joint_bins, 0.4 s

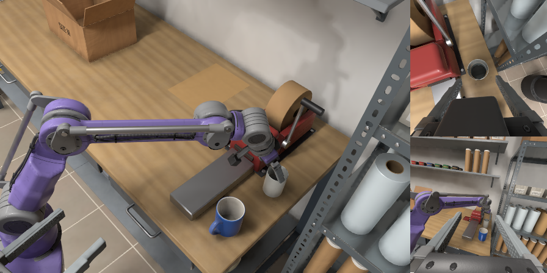R joints 45 -48 62 91 101 80, 217 -66 437, 55 83 -7, 83 -55 5, 80. L joints 9 23 86 -9 59 25, 617 314 137, 37 21 -91, 51 -86 0, 80. Torso joints 279. Camera 388 -335 954, 3 68 -73, 100 1 6

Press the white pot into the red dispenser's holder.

128 128 128 128 128 128 255 131 147 149 130 128 125 255 128
